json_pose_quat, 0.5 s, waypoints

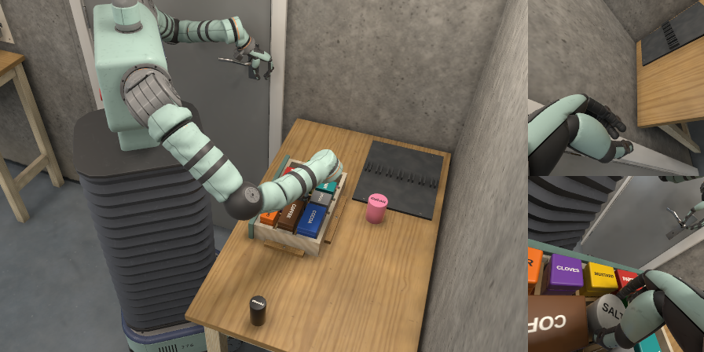R 414 -200 75, -2 -1 -100, -16 99 0, 29, tips 12 10 104, 12 67 105, 6 38 52. L 409 237 219, 0 0 -100, -100 0 0, 13, tips 13 -26 105, 18 -52 106, 3 -52 105. Base. Camera 24 -1218 1136, 19 71 -68, 97 -25 1
{"right": {"position": [0.414, -0.200, 0.075], "rotation": [0.010, 0.080, -0.997, 0.002], "gripper": 0.029, "thumb": [0.012, 0.010, 0.104], "index": [0.012, 0.067, 0.105], "middle": [0.006, 0.038, 0.052]}, "left": {"position": [0.409, 0.237, 0.219], "rotation": [0.001, -0.707, 0.707, 0.001], "gripper": 0.013, "thumb": [0.013, -0.026, 0.105], "index": [0.018, -0.052, 0.106], "middle": [0.003, -0.052, 0.105]}, "base": [0.000, 0.000, 0.000]}

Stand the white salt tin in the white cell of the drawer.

{"right": {"position": [0.413, -0.200, 0.071], "rotation": [0.013, 0.080, -0.997, 0.001], "gripper": 0.014, "thumb": [0.012, 0.021, 0.103], "index": [0.013, 0.056, 0.104]}, "left": {"position": [0.408, 0.237, 0.220], "gripper": 0.014, "index": [0.018, -0.051, 0.106]}}
